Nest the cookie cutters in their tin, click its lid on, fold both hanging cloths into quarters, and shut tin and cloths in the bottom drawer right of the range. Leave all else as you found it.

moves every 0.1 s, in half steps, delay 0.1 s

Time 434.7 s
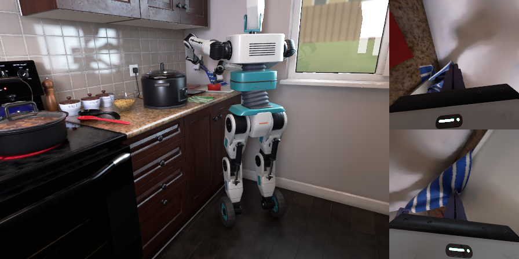C518 R544571804487565575511576436002e623538730 L525540824550547573527412539002e493482705

R506480496502500500500 L510488496e496492496
R506480496 L510488498e496492494
R508482494 L510488498e496494494
R508480494502502500500 L510486498e498492496
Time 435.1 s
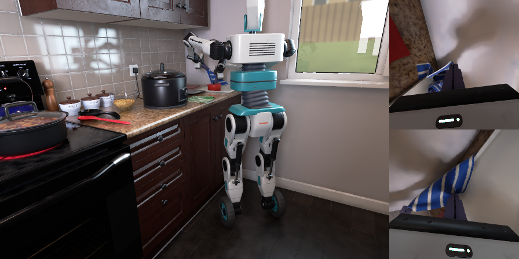C518 R545566803487564576511577437002e624537731 L528538824550547573527412539002e492481704

R510482494 L508484498e498492496
R512482494502500500500 L506484496e496492496
R510482494502500500500 L506484498e498492496
R510484492 L506482498500500500500e498492496
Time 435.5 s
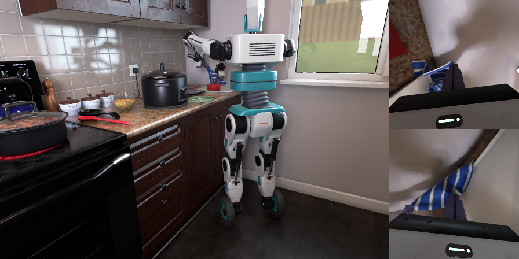C518 R548562802487563577510578438002e627537732 L529535823550547573527412539002e492479703

R510484492502500500500 L506484498e498492496
R510484494 L506486498e496496498
R508488496 L506488498e496498498
R504490496 L502490500e496500498
